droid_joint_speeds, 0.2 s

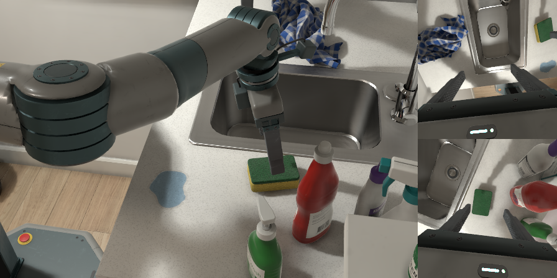R joints 93 13 -103 78 -92 72 -131, 715 -7 282, 16 5 -99, 30 -95 0, 92. L joints 96 48 -84 95 -85 99 -132, 635 312 417, 0 0 -100, 0 -100 0, 128. Torso joints 810. Camera 752 -722 1001, -15 70 -70, 98 18 -3

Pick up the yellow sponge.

[-0.16, -0.39, 0.02, -0.80, 0.34, 0.34, -0.39, 0.28, 0.00, 0.00, 0.00, 0.01, 0.00, 0.00, 0.01, 0.00, 0.000]
